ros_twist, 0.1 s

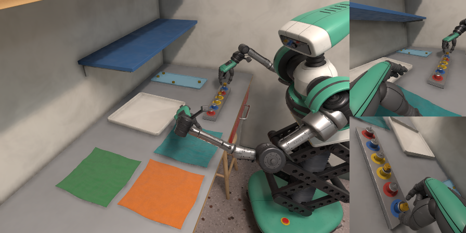R 375 -416 67, 2 0 -100, 96 29 2, 19, tips 15 23 124, 15 71 126, 6 43 74, -10 41 65, -22 40 59. L 581 34 115, -40 -54 -74, -45 82 -35, 96, tips 15 12 123, 21 -106 124, 4 -106 125, -12 -107 122, -28 -104 102. Base. Camera 606 964 760, 5 -83 -56, -100 -3 -5

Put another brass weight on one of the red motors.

right_twist: {linear: {x: 0.017, y: -0.018, z: 0.047}, angular: {x: 0.00, y: 0.00, z: 0.04}}
right_gripper: {position: 0.019}
right_thumb: {thumb_x: 0.000, thumb_y: 0.000, thumb_z: 0.000}
right_index: {index_x: 0.000, index_y: 0.000, index_z: 0.000}
right_middle: {middle_x: 0.000, middle_y: 0.000, middle_z: 0.000}
right_ring: {ring_x: 0.000, ring_y: 0.000, ring_z: 0.000}
right_little: {little_x: 0.000, little_y: 0.000, little_z: 0.000}
left_twist: {linear: {x: 0.000, y: 0.000, z: 0.000}, angular: {x: 0.00, y: 0.00, z: 0.00}}
left_gripper: {position: 0.096}
left_thumb: {thumb_x: 0.000, thumb_y: 0.000, thumb_z: 0.000}
left_index: {index_x: 0.000, index_y: 0.000, index_z: 0.000}
left_middle: {middle_x: 0.000, middle_y: 0.000, middle_z: 0.000}
left_ring: {ring_x: 0.000, ring_y: 0.000, ring_z: 0.000}
left_little: {little_x: 0.000, little_y: 0.000, little_z: 0.000}
cmd_vel: {linear: {x: 0.000, y: 0.000}, angular: {z: 0.00}}
